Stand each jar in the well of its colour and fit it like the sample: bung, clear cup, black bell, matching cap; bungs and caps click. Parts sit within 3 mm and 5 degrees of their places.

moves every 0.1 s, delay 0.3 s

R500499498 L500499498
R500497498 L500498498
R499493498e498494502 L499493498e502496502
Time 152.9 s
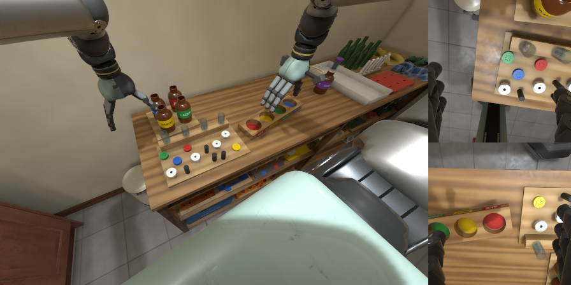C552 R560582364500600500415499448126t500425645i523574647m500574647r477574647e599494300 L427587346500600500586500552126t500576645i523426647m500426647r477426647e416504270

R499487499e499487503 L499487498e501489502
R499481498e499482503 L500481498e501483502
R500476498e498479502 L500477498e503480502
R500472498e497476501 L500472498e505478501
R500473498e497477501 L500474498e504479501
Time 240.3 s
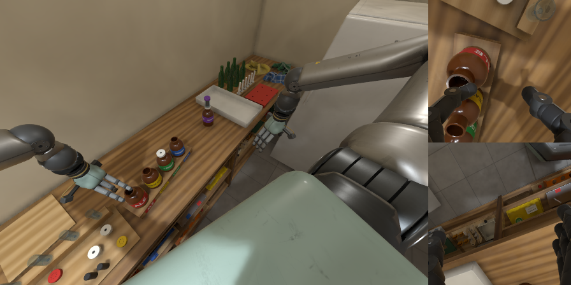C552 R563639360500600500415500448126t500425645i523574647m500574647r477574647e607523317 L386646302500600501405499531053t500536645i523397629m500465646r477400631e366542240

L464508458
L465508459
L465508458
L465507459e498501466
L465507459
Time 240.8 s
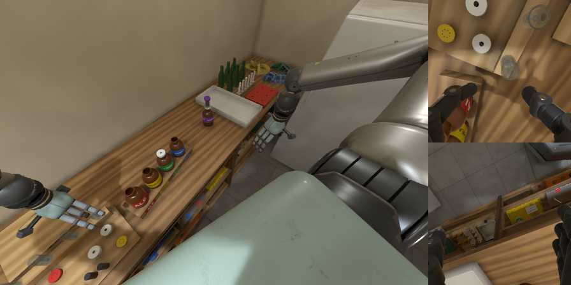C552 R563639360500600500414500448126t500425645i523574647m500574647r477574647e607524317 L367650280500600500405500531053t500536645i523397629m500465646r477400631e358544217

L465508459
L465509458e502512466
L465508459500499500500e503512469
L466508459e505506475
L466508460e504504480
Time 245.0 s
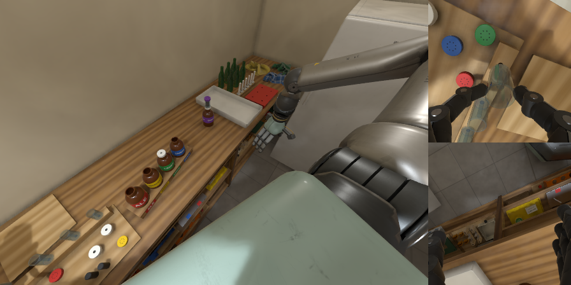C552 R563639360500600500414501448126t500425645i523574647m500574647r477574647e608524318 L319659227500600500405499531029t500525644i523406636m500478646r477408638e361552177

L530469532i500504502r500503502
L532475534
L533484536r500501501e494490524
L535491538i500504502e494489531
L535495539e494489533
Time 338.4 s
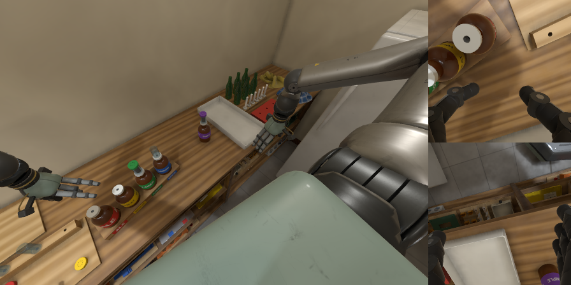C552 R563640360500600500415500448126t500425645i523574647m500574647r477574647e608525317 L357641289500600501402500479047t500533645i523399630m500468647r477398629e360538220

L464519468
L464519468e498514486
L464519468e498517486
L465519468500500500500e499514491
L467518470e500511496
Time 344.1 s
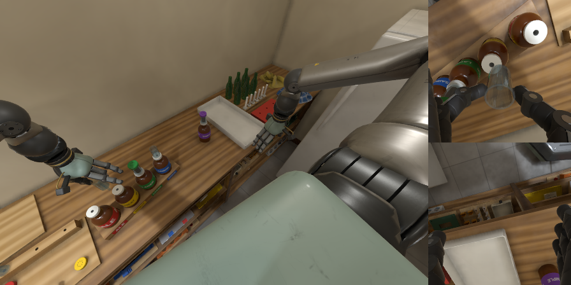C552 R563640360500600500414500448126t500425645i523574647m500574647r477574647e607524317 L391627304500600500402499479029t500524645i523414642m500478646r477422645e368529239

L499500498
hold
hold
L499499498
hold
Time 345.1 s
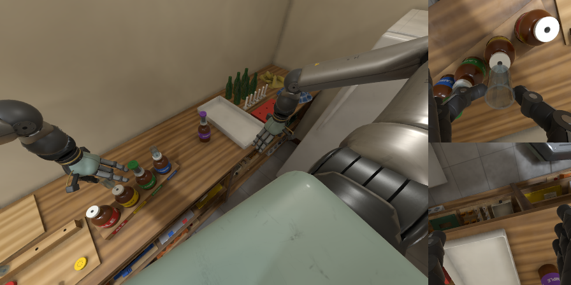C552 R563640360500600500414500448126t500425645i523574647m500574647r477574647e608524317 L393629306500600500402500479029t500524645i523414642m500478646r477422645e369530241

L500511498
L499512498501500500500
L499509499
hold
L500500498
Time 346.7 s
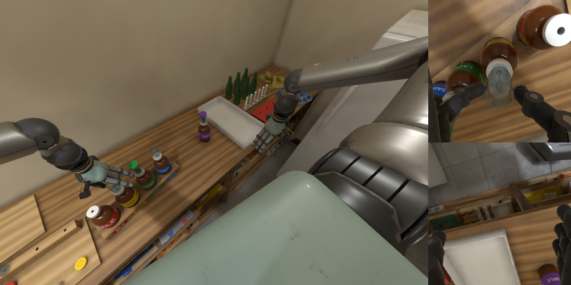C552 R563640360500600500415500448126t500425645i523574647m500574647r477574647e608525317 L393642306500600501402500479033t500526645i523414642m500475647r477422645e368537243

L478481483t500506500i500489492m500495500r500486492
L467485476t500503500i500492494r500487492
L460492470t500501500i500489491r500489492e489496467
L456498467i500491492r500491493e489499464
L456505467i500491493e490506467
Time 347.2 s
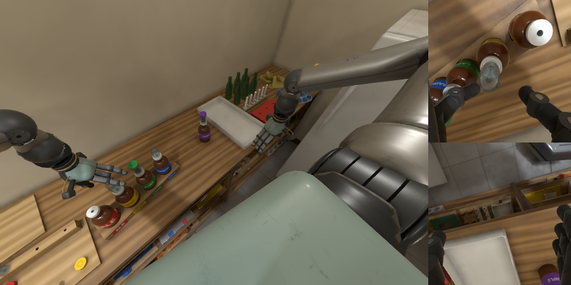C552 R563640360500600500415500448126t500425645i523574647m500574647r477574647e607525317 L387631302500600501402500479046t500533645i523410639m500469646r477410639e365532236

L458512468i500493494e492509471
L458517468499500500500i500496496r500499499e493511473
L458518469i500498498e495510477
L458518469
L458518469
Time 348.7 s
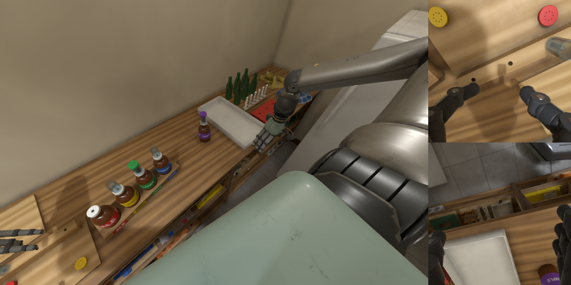C552 R563640360500600500414501448126t500425645i523574647m500574647r477574647e608525318 L316654252501600500402501479048t500534645i523398629m500468646r477398629e357549199

L474516480
L482513487
L491507493
hold
L501499498
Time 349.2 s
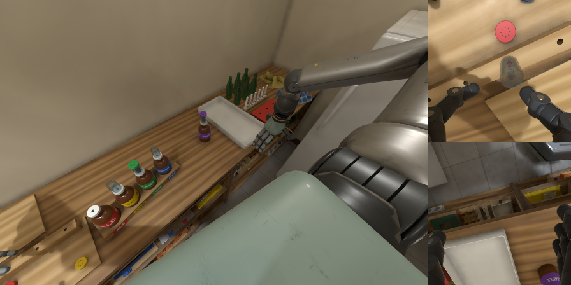C552 R564640360500600500415501448126t500425645i523574647m500574647r477574647e608525318 L300663239501600500402501479048t500534645i523398629m500468646r477398629e357557205

hold
hold
hold
L502499500
hold
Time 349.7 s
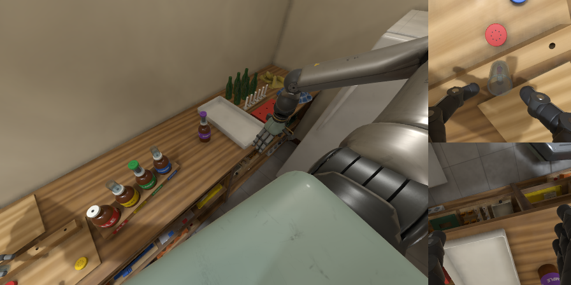C552 R563640360500600500415501448126t500425645i523574647m500574647r477574647e608525318 L297665238500600500402500479048t500534645i523398629m500468646r477398629e358559208

L502499500
hold
hold
hold
L501505499t500497500m500503500
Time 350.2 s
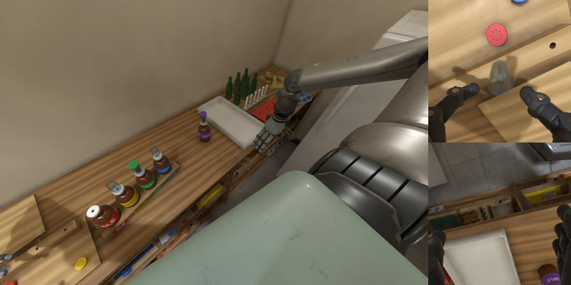C552 R564640360500600500414501448126t500425645i523574647m500574647r477574647e608525318 L297665238500600500402500479048t500534645i523398629m500468646r477398629e358559207

L500511499t500495500m500505500
L500515500
L501514500t500495500m500505500
L501508499t500495500m500505500
Lt500495500m500505500
L501499499t500495500m500505500
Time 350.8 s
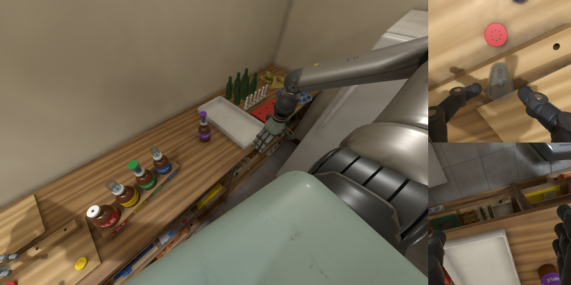C552 R563640360500600500415501448126t500425645i523574647m500574647r477574647e608525318 L297669238500600500402500479041t500530645i523398629m500472646r477398629e358562210

Lt500495500m500505500
Lt500497499i500501501m500505498r500501501
Lt500494498i500505505m500512496r500504503
L501497499t500490497i500506505m500517494r500506505
L501488499i500506505m500516495r500506505
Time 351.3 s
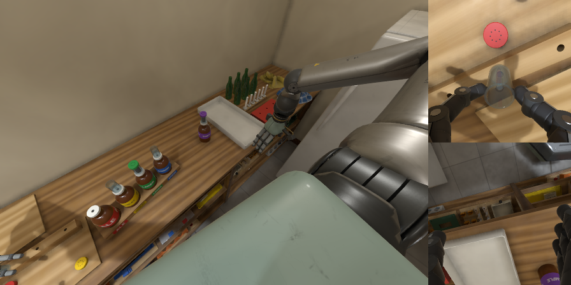C552 R564640360500600500414501448126t500425645i523574647m500574647r477574647e608525318 L297672238500600500402500479031t500525645i523398629m500476647r477398629e358564211

L501479499t500489497i500506505m500516495r500506505
L502475499i500506505r500506505
L504476499i500507505r500507505
L508475503r500507504
L515476508
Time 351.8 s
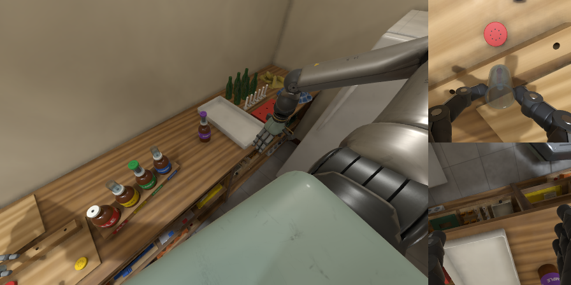C552 R564640360500600500414501448126t500425645i523574647m500574647r477574647e608525318 L297666238500600500402500479029t500525645i523405635m500478646r477405635e358559207

L527478515i500503502r500505503
L538479520i500504502r500507504
L543480523
L544481524e501490491
L543482524i500504502r500503501e500492496
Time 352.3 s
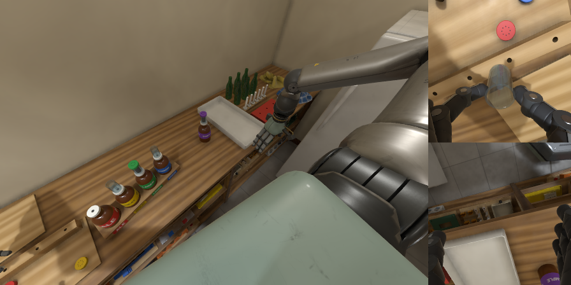C552 R564640360500600500415501448126t500425645i523574647m500574647r477574647e608525318 L304655242500600500402500479029t500525645i523411640m500478646r477413640e357552200

L544482524e500493499
L543482524i500504502r500502501e500493505
L543482524
L543482523i500503501r500502501
L543482523e500487516
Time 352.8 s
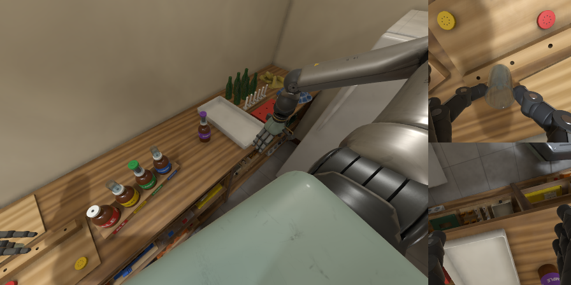C552 R563640360500600500414501448126t500425645i523574647m500574647r477574647e608525318 L329644256499600500402499479029t500525645i523417643m500478646r477420644e357547193

L543482523i500503501e500484519
L543481524e501482522
L542482523e502483525
L542483523e504482529
L539487521e505482529
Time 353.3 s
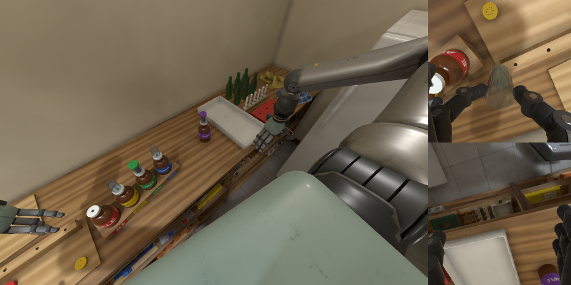C552 R563640360500600500414501448126t500425645i523574647m500574647r477574647e608525318 L352634269499600500402499479029t500525645i523422645m500478646r477422645e357540201

L535491519e505487528
L530498516e504494524
L522504511
L511504505
hold
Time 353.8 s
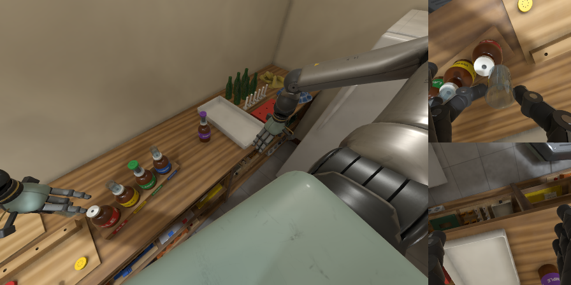C552 R563640360500600500414501448126t500425645i523574647m500574647r477574647e608525317 L371628281499600500402499479029t500525645i523422645m500478646r477422645e359533212

hold
hold
hold
hold
hold
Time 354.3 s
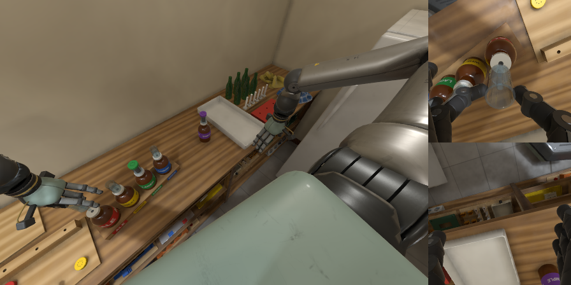C552 R563640360500600500414501448126t500425645i523574647m500574647r477574647e608525317 L377629284500600500402500479029t500525645i523422645m500478646r477422645e360532217

L499499499
L499499498
hold
hold
hold
L500505499
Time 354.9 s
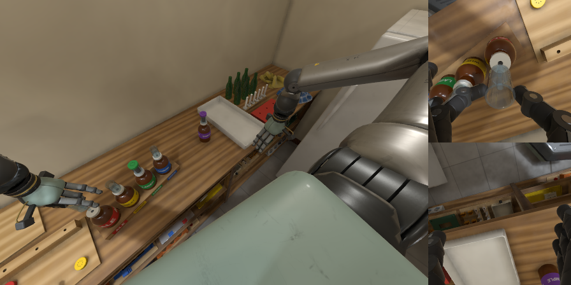C552 R563640360500600500414501448126t500425645i523574647m500574647r477574647e608525317 L377629284500600500402500479029t500525645i523422645m500478646r477422645e360532216

L500511499
L500512498
L500510498
hold
hold
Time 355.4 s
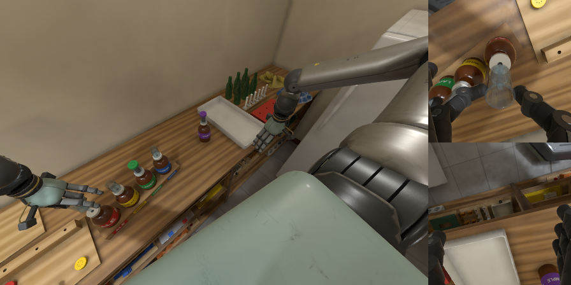C552 R563640360500600500415500448126t500425645i523574647m500574647r477574647e608525317 L377632284500600500402500479029t500525645i523422645m500478646r477422645e360534217

L500499498
hold
L500502499t500491498m500512497
L500512499t500497499m500504499
L500521499t500501500m500500499
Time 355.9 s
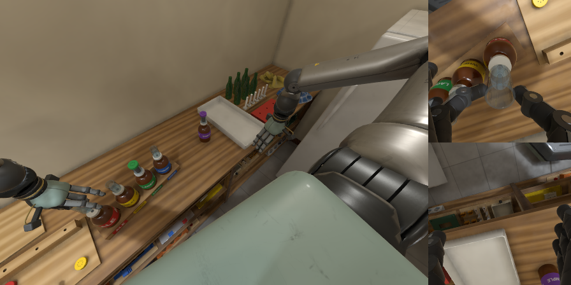C552 R563640360500600500414500448126t500425645i523574647m500574647r477574647e608525317 L377634284500600500402500479029t500525645i523422645m500478646r477422645e359535217

L500519498m500500499
L499510498t500501500m500500499
L500496498t500501500m500499500
L500484497t500503500m500497500
L499479494t500506500i500492496m500494501r500492496
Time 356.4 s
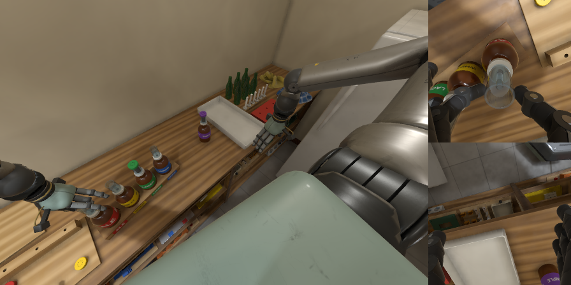C552 R563640360500600500415501448126t500425645i523574647m500574647r477574647e608525317 L377641284500600500402500479032t500526645i523422645m500476646r477422645e359538219

L497480491500502500500i500484491r500486492e500489491
L495485488500503500500t500503500i500483490r500484491
L493492485500503500500i500484490r500485490
L491502478500505500500i500490492r500488491
L488510471500507500500i500493494r500492493
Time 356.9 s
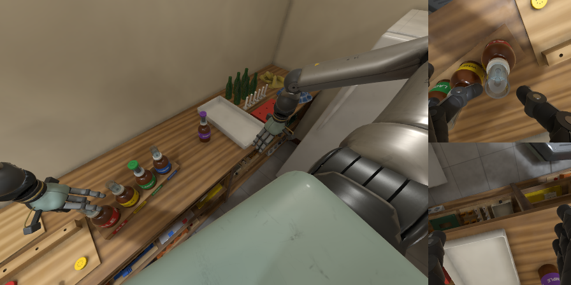C552 R563640360500600500414500448126t500425645i523574647m500574647r477574647e608525317 L376634282500600500402500480041t500530645i523416642m500471647r477416642e359535215

L485519466500509500500i500496496r500495495
L484526462500510500500
L484530461500511500500i500498499r500498499
L484530463500512500500
L484530463500512500500
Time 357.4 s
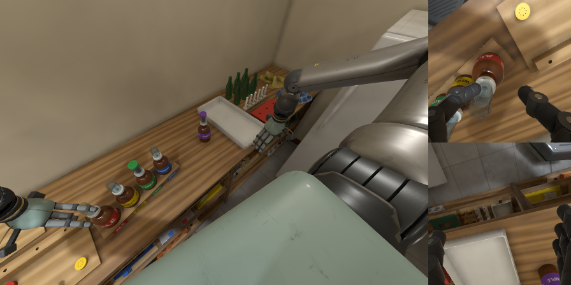C552 R563640360500600500414500448126t500425645i523574647m500574647r477574647e608525317 L370637270500600500400500491044t500531645i523399630m500470647r477399631e358538202

Re499500501 L484530464500511500500e505520468
L485530462500511500500e505521470
L484530462500511501500e508516471
L484530463501511501500e508512475
L485529464500511500500
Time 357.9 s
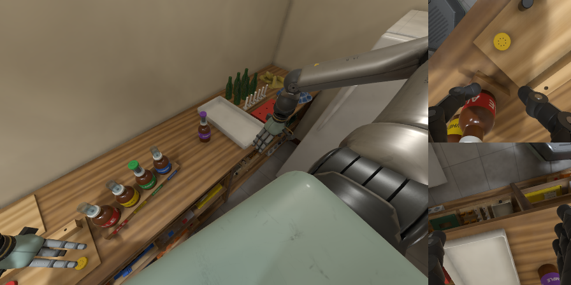C552 R563640360500600500414501448126t500425645i523574647m500574647r477574647e608525318 L361653250500600500401500513044t500531645i523397629m500470647r477397629e359548185

L485527465500510500500
L487524470500508500500
L490519476500506501500
L493514482500504501500
L497507489
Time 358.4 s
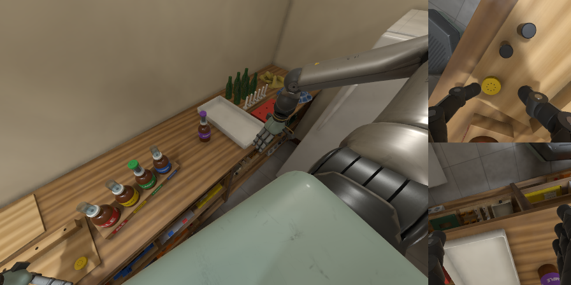C552 R563639360500600500414501448126t500425645i523574647m500574647r477574647e608524318 L353669231500600500405500533044t500531645i523397629m500470647r477398629e363554172

hold
hold
hold
hold
hold
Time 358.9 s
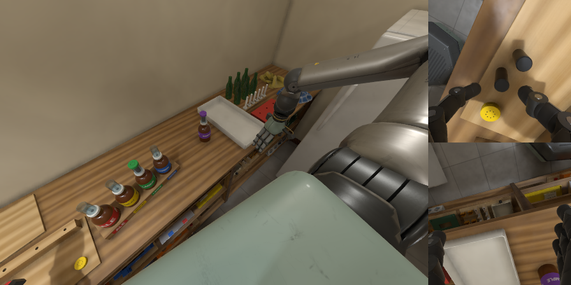C552 R563639360500600500414501448126t500425645i523574647m500574647r477574647e607524318 L349676223500600500408500538044t500531645i523397629m500470647r477398629e364555168

hold
L501500500
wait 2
L501499499
hold
L500502501t500496500m500504500
L499507503t500495500m500506500
L499513503t500495500
L500516502t500495500m500506500e498509510
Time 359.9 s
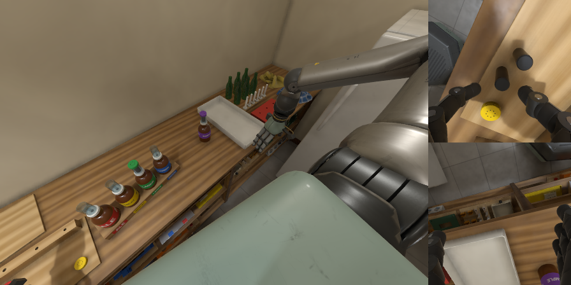C552 R563639360500600500415501448126t500425645i523574647m500574647r477574647e608524318 L349676223500600500408500538044t500531645i523397629m500470647r477398629e364555168

L501513500t500495500m500506500e498508507
L502506498t500495500m500506500
L500500500501500500500t500495500m500506500
Lt500495500m500506500
Lt500495500m500506500
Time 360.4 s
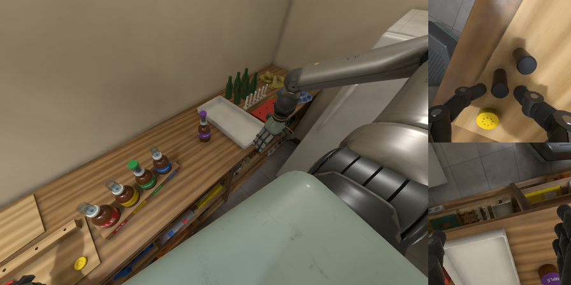C552 R563639360500600500414501448126t500425645i523574647m500574647r477574647e608524318 L349682224500600499408500538030t500525645i523397629m500478647r477398629e362558173

Lt500495500m500506500
Lt500498499m500504498
Lt500495498i500502502m500509496r500502502
L501496499t500492497i500506505m500514494r500506505
L501490500i500508506r500507505
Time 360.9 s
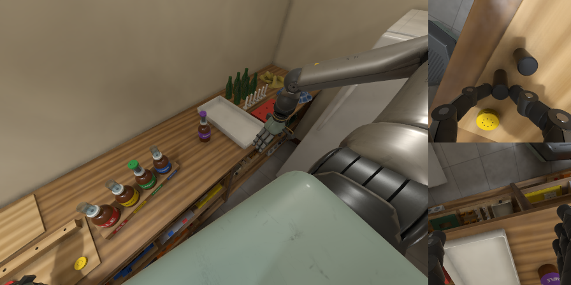C552 R563639360500600500415501448126t500425645i523574647m500574647r477574647e607524318 L349683224500600500408500538018t500520645i523397629m500484648r477398629e362558173

L503482504t500491497i500507506r500507505
L507474510i500506505r500506505
L511468517i500507505r500507504
L515465525r500507504
L517464530r500507504
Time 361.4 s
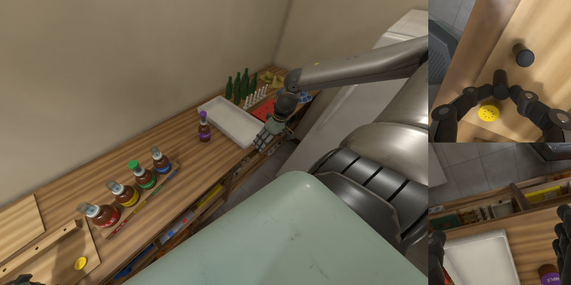C552 R563639360500600500414501448126t500425645i523574647m500574647r477574647e608524318 L350677226500600500408500538017t500520645i523405635m500485646r477405635e363557171

L518464531i500504502r500507504
L518463531i500505503r500507504
L518463531i500505503r500507504
L518464530i500505503r500506503
L518463531
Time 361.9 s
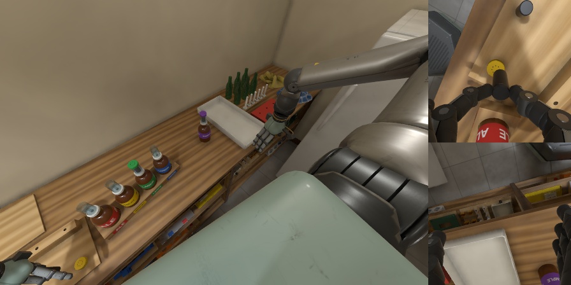C552 R563639360500600500414501448126t500425645i523574647m500574647r477574647e607524318 L359656242500600500408500538017t500520645i523414641m500485646r477416642e361553176

L518463531e494482531
L518462532e495473534
L517463532e498466537
L518463531e501464536
L519465531e505461537
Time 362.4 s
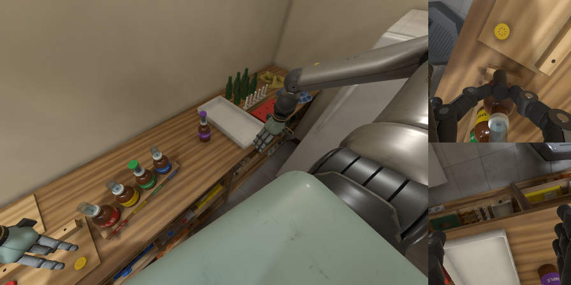C552 R563639360500600500415501448126t500425645i523574647m500574647r477574647e608524318 L368638258500600500408500538017t500520645i523418644m500485646r477422645e358549187

L519470532e508464538
L520478536e509474542
L522490540e510485548
L522501540
L521507537
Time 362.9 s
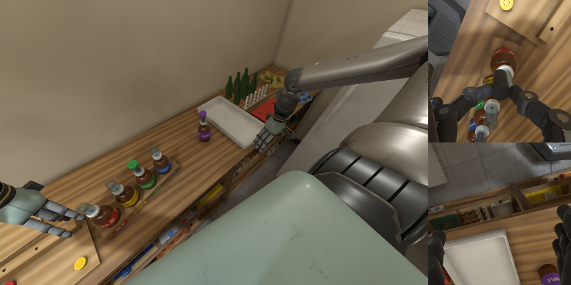C552 R563639360500600500414501448126t500425645i523574647m500574647r477574647e607524317 L378620276500600500408500538017t500520645i523418644m500485646r477422645e359528206

L517509530
L513509523
L509507514
hold
hold
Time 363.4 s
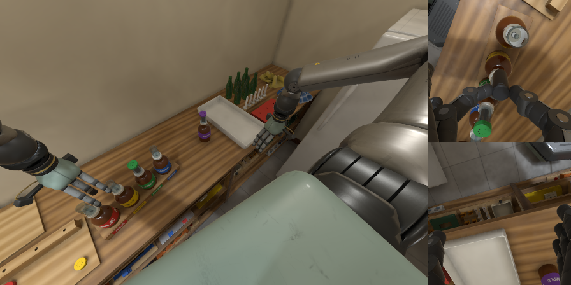C552 R563639360500600500414500448126t500425645i523574647m500574647r477574647e607524317 L389622296500600500408500538017t500520645i523418644m500485646r477422645e365525228

L499499498
hold
hold
hold
L499499498
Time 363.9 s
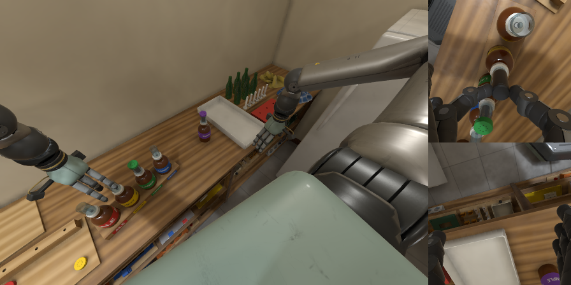C552 R563639360500600500415501448126t500425645i523574647m500574647r477574647e608524317 L390623299500600500408500538017t500520645i523418644m500485646r477422645e366526233

hold
hold
hold
L503502508501500500500
L507504517502500500500
L507506516
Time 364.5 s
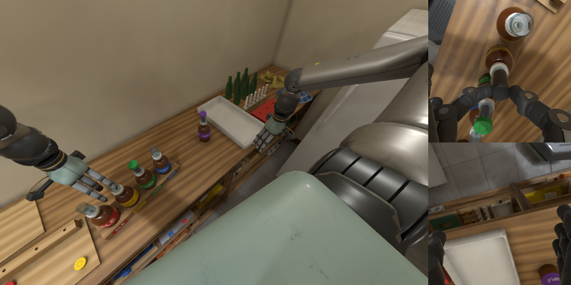C552 R563639360500600500414500448126t500425645i523574647m500574647r477574647e607524317 L390623299500600500408500539017t500520645i523418644m500485646r477422645e366526233

L504507509
L501509503
L500512499
L499515497e501506505
L499517498
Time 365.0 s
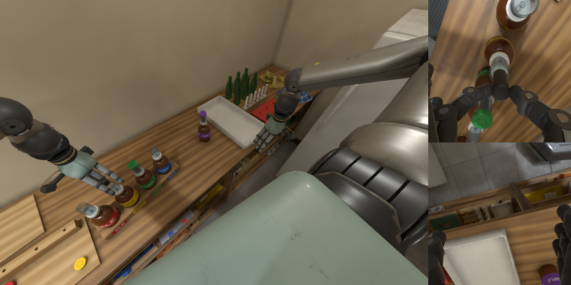C552 R563639360500600500414500448126t500425645i523574647m500574647r477574647e607524317 L393626305500600502408500539017t500520645i523418644m500485646r477422645e368528239

L500516499
L500514499
L500508498
hold
hold
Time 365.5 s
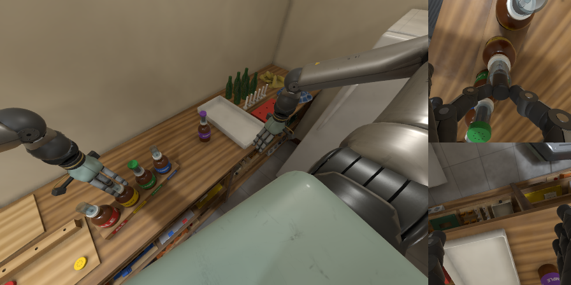C552 R563639360500600500414501448126t500425645i523574647m500574647r477574647e608524317 L393634306500600502408500538017t500520645i523418644m500485646r477422645e368531241

hold
L499500499t500493498m500509497
L499501499t500498499m500503499
Lt500501500m500499500
hold
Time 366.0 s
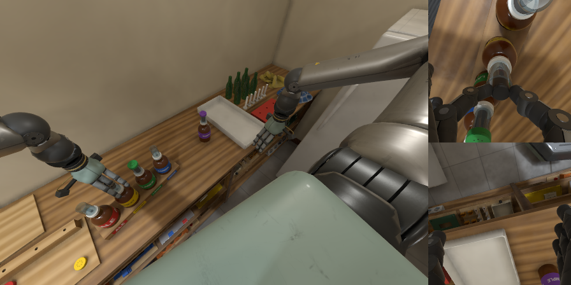C552 R563639360500600500414500448126t500425645i523574647m500574647r477574647e607524317 L393636305500600502408500538017t500520645i523418644m500485646r477422645e368532241

L500499498t500501500m500499500
L499497496t500501500m500499500
L494493485t500503500m500496500
L490491476t500507500i500493496m500491500r500492496
L492493481t500510500i500488493m500488500r500485491
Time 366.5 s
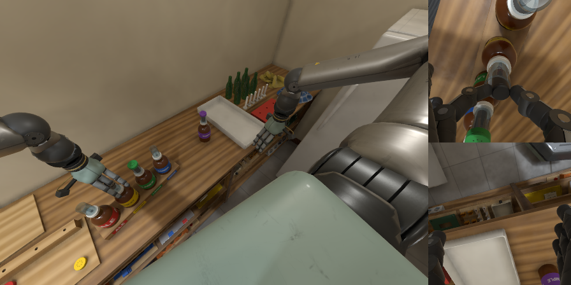C552 R563639360500600500414500448126t500425645i523574647m500574647r477574647e607524317 L393636305500600502408500539020t500521645i523418644m500484647r477422645e368532241

L497497491t500510500i500485490m500489500r500481488
Lt500506500i500487490r500485490
Li500490492r500489492
Li500493494r500493495
hold
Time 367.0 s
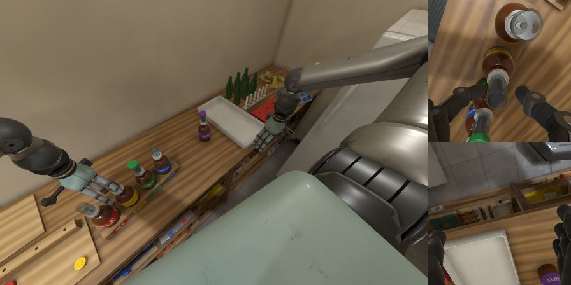C552 R563639360500600500415501448126t500425645i523574647m500574647r477574647e608524318 L390633299500600502408500538039t500529645i523408638m500473647r477410638e365531234

L500499497500504500500t500503500m500497500r500498498
L500499496500511500500t500506500m500493500
L500500497500516500500t500509500m500490500
L501500497500517500500t500511500m500489500e502497503
L501500497500517500500
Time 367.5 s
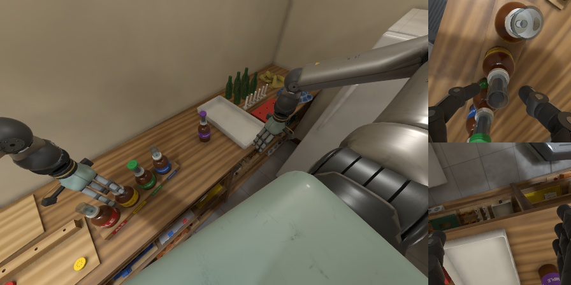C552 R563639360500600500414500448126t500425645i523574647m500574647r477574647e608524317 L390633299500600502410500543047t500533645i523398630m500469647r477398630e365531234

L501500497500517500500
L501500497500517500500
L501500497500517500500
L501500497500518500500e502495502
L501500497500517500500
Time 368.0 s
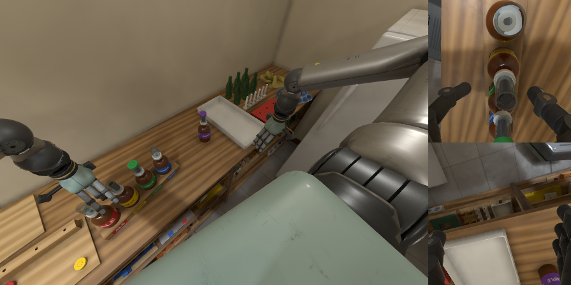C552 R563639360500600500414500448126t500425645i523574647m500574647r477574647e607524317 L391634298501600501428500569069t500544645i523398629m500457647r477398629e366530234

L501500497500517500500
L501500497500517500500
L501500497500517500500
L501500496500517500500
L501500496500517500500
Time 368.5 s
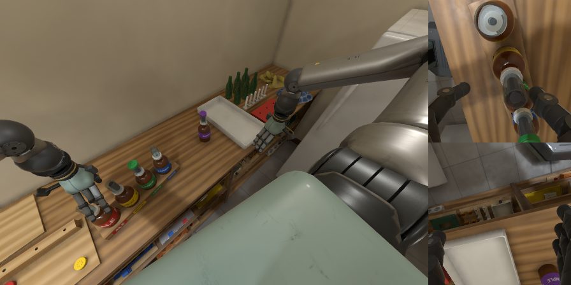C552 R563639360500600500414500448126t500425645i523574647m500574647r477574647e607524317 L391634297501600501454500589070t500544645i523398629m500457647r477398629e366528235

L501500497500517500500
L501500497500517500500
L501500497500517501500
L501500497500517501500e499504501
L501500497500517500500
